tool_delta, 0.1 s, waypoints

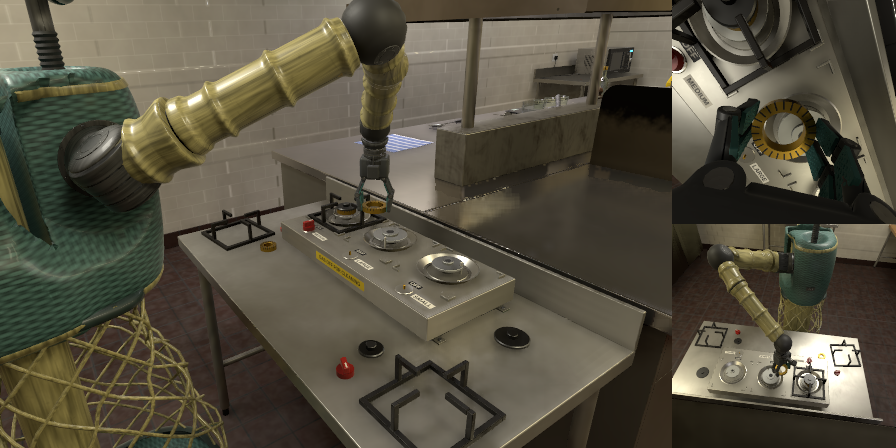R 100 474 1280, 0 100 1, 98 0 -19, 71. Base. Camera 1475, -1 38 92, 100 3 0

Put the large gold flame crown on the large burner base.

R467548530499499500490 B500500500
